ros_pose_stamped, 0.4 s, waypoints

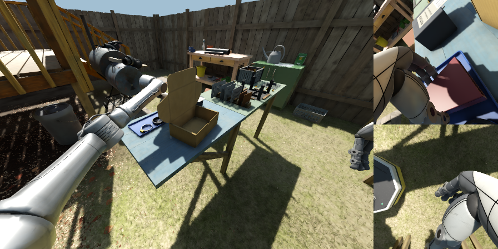R 341 -522 184, -79 16 -59, 60 3 -80, 104, tips 9 -10 133, 25 112 135, 7 113 135, -11 113 131. L 889 138 49, 9 11 -99, -79 61 0, 57, tips 12 -12 134, 25 -87 135, 7 -84 136, -11 -81 131. Base. Head 0 36. Camera 144 -3 459, 81 0 -59, 0 -100 0
right_pose: {position: {x: 0.3410, y: -0.5215, z: 0.1844}, orientation: {x: -0.647, y: -0.614, z: 0.261, w: 0.368}}
right_gripper: {position: 0.1037}
right_thumb: {thumb_x: 0.0088, thumb_y: -0.0100, thumb_z: 0.1331}
right_index: {index_x: 0.0249, index_y: 0.1123, index_z: 0.1349}
right_middle: {middle_x: 0.0065, middle_y: 0.1127, middle_z: 0.1353}
right_ring: {ring_x: -0.0114, ring_y: 0.1131, ring_z: 0.1313}
left_pose: {position: {x: 0.8887, y: 0.1380, z: 0.0488}, orientation: {x: -0.439, y: 0.896, z: 0.029, w: 0.062}}
left_gripper: {position: 0.0573}
left_thumb: {thumb_x: 0.0122, thumb_y: -0.0119, thumb_z: 0.1341}
left_index: {index_x: 0.0253, index_y: -0.0868, index_z: 0.1354}
left_middle: {middle_x: 0.0066, middle_y: -0.0840, middle_z: 0.1356}
left_ring: {ring_x: -0.0111, ring_y: -0.0813, ring_z: 0.1315}
base: {forward: 0.0000, left: 0.0000, turn_left: 0.000}
head: {pan: -0.001, tilt: 0.620}

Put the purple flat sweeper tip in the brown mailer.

right_pose: {position: {x: 0.3401, y: -0.5207, z: 0.1851}, orientation: {x: -0.647, y: -0.614, z: 0.262, w: 0.368}}
right_thumb: {thumb_x: 0.0088, thumb_y: -0.0099, thumb_z: 0.1331}
right_index: {index_x: 0.0249, index_y: 0.1122, index_z: 0.1349}
right_middle: {middle_x: 0.0065, middle_y: 0.1127, middle_z: 0.1354}
right_ring: {ring_x: -0.0114, ring_y: 0.1130, ring_z: 0.1314}
left_pose: {position: {x: 0.8375, y: 0.1667, z: 0.1299}, orientation: {x: -0.447, y: 0.892, z: 0.033, w: 0.061}}
left_gripper: {position: 0.0425}
left_thumb: {thumb_x: 0.0132, thumb_y: -0.0234, thumb_z: 0.1330}
left_index: {index_x: 0.0242, index_y: -0.0806, index_z: 0.1353}
left_middle: {middle_x: 0.0066, middle_y: -0.0808, middle_z: 0.1345}
left_ring: {ring_x: -0.0111, ring_y: -0.0797, ring_z: 0.1313}
head: {pan: -0.002, tilt: 0.621}
